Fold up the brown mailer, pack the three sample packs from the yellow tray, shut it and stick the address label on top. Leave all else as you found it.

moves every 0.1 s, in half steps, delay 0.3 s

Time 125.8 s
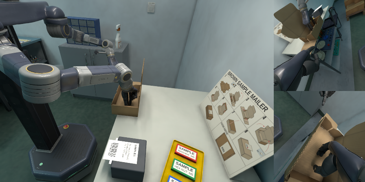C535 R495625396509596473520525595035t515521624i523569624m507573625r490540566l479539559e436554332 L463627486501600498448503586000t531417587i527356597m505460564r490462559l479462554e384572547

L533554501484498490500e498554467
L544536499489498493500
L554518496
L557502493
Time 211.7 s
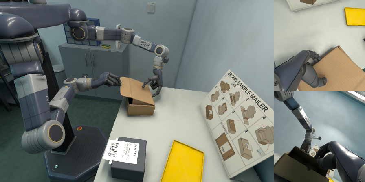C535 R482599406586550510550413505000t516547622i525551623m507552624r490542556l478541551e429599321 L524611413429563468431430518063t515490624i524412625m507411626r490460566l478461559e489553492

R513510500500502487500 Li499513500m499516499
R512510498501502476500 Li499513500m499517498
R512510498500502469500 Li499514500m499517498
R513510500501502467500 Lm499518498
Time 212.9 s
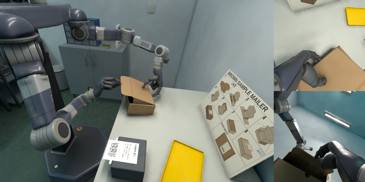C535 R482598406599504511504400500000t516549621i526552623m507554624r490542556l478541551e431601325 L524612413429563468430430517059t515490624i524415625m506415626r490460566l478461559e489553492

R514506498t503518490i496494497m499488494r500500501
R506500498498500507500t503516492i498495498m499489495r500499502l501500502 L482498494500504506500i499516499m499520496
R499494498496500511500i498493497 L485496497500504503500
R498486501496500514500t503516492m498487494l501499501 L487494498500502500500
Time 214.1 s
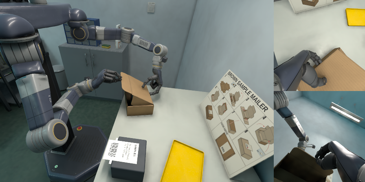C535 R483590407596526510526404503000t516544623i524555626m506552625r490540566l479539559e431599322 L524611414432566468428433516050t515490624i523425625m506424624r490460566l478461559e488552494

Rt504531483i496485492m499485491l501500497 Li500497500m500501500
Rt504526486i497486493m500487492r500500497l501500497 Li500497500m500500501
Rt505527486m500486492r500500497 Li500497500m500499501
R504512499500498497500t504528484i494490494m500486491r500500497l500500498 Li500497500m500499501
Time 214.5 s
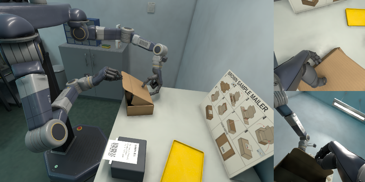C535 R484589407595531510530405503000t515546623i523551625m504551625r490540564l479539558e430599322 L524610414431565468428433516052t515490624i524421625m507423624r490460566l478461559e488552494

R503522500500494497500t504528484m499485491r500501497l500501498 Lm500499501
R506522500499496498500t503529483i493488494l500501498e498494491 Lm500499500
R510520502499498498500t504529482m499483490 L493500498500502503500
R513520502t505530482i495486493r499501498l500501499 L493502498m499501500
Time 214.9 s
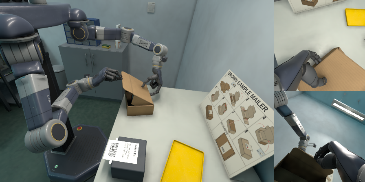C535 R484589407595529511529404503000t516547623i526550624m506551625r490540561l479539555e430599322 L524610413431565468428433517056t515490624i524418625m507419625r490460566l478461559e488552494

R514518501500500500500t505531481i495485492m499482489l500501499 Lm499502501
R514514501t506531480i497484492m499481489l500501499 Lm499503501
Rt507530482m499481489r500501499 Li499503500m500504501
Rt507530481l500500499 Li499504500m500505500
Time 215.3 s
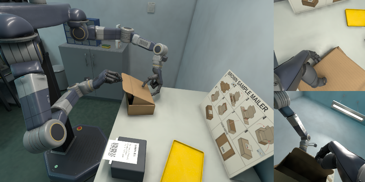C535 R484592407595527513527404504000t513548622i521551624m505552625r490541558l478541553e430599321 L524610414432566468428433517060t515490624i524415625m507415625r490460566l478461559e488552494

Rt507531480i497483491r500501499 Li500505500m500506500
Rm498480488 Li500506500m500507500
Rt507532479i497482491m498479488 L483504496i500506501
Rt507533478m498479487 L479504497500502506500i499507501m500507500
Rt507533477i496482490m498478487r500501499 L475504498499502508500m500508500
Ri496482490l500501499 L470506499i499508500
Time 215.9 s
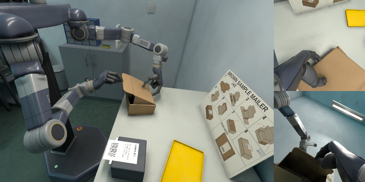C535 R484593407596527512527404503000t514549621i523550624m506553625r490542557l478541552e430599321 L524610414432566468427433516060t515490624i524414625m506414625r490460566l478461559e488552494

L467506499499502508500i499509500m499510500
L467508499499502511500i499511500m499512500
Lm498513500
Li498513499m498515499
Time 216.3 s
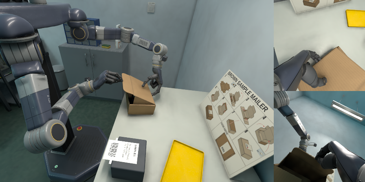C535 R484592407596527513527404503000t514549621i522550624m506552625r490543556l478542551e430599321 L524610414432566467427433516062t515490624i524413626m507413625r490460566l478461559e488552496

L471510496i498514499m498516499
hold
R514512501 Li498514499m498517498
R514514501498500501500 L469508497i498515499m498518498
R514516501499500498500 L466508497i498515499
R514518501 L465508499i498516499m498519498
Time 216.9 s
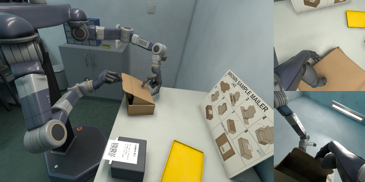C535 R483592407596527513526404503000t514550621i523550624m506552625r490543556l478542551e430599321 L523610414433565465427433515062t515490624i525414625m507412625r490460566l478461559e487553497

R514520501497500500500 L463508497m498520498
R516520500499500498500 L462508495i498517499m498521498
R516518500 L462508495m498522498
R518518500 Li497518499
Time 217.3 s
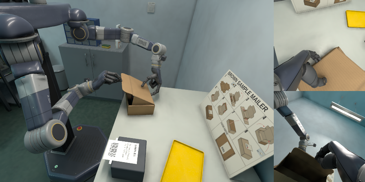C535 R483593407596525513525403503000t514550621i523550624m506552625r490543556l478542551e430599321 L523610414433566465427433515061t515490624i524414625m507413625r490460566l478461559e487553497

Lm498524497
Li498519499
Lm498525496
R521514500 Li498520498m498526496
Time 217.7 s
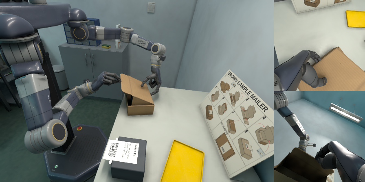C535 R482594407596523513523403502000t514550621i523550624m506553625r490543556l478542551e430599322 L522610414433566465427434515061t515490624i524414625m507412625r490460566l478461559e487553498

R518510500498502501500 L472510498502506512500i498520498m498526496
R517508501 L480508498m499527495
R514508501498502501500 L486506496501506510500i499518498
R513504502497502500500 L490504498501504507500
R514498501499502496500 L492500499500504506500i499513498e504496492
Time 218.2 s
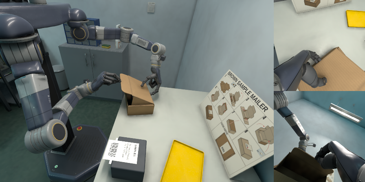C535 R481594407597522513522403502000t514550621i523550624m506552625r490543556l478542551e430599322 L523610415433566466427434515058t515490624i523417626m505416626r490460566l478461559e487553498

R514492501499500493500 L492498496500504503500i500510498m500517495
R517484501501500492500 L490496495i500507499m500514496
R517480501501500489500 L490496495i500504499m500511496
R511490501 Li500501500m501508497
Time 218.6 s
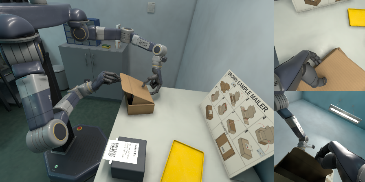C535 R482592407597520512520402502000t514550621i523550624m506552625r490543556l478542551e431600322 L524611415432566467427433515050t515490624i522425625m505424625r490460566l478461559e488553496

L490496495498500501500i501498500m501505498
Li501496500m501503499
Li501495500m501501499
Li500495500m501500500
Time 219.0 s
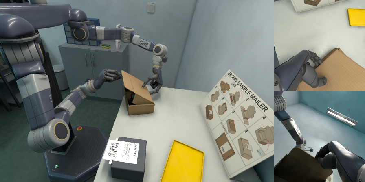C535 R484588407598514513514401502000t514550621i523550624m506552625r490543556l478542551e432599322 L524611415432566468428433515047t515490624i522428625m505428624r490460566l478461559e488552496

Li500494501m501499501
Lm501497501
Rt507532479i495483490 L495500497i500497500m501496501
Rt505521488i497489494m499486491r500499502l501499502 Lm501496501
Rt502500499i499502499m500499497r500499504l501499503 Lm500497501
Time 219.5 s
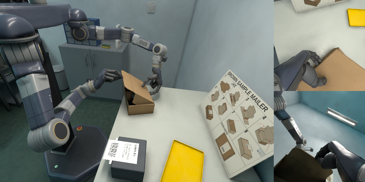C535 R484588407598513513513401502000t514550621i523550624m506552625r490543556l478542551e432599322 L524611415432566467427433515052t515490624i523420625m506425624r490460566l478461559e488552496

Rt501484503i501510501m500509500r500497507l501497506 Lm500497501
Rt500482503i500511501m500509500r500498507l501498506
Rm500507501r500499505 Lm500498500
R500498500i499505501 L497500500500500500500t501499500
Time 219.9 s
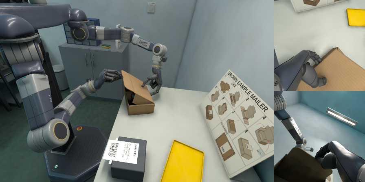C535 R484589407598514512514401502000t515550621i524551624m507553625r490542558l478541552e432599322 L524611415432565467428432516056t515490624i523417625m507420625r490460566l478461559e488552496

Ri500501500r500500502l500500502
hold
R500500500500500497500l500500501
R506502500500500494500
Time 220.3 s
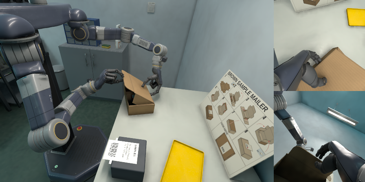C535 R485589407598514513514401502015t515532624i524563625m506562625r490540565l479539558e432599322 L524611415431565467428432516058t515490624i523417625m507417625r490460566l478461559e488552496

R508504501
R507506502500500497500
R507506502500500494500 Lt500499501
R507504502500500494500
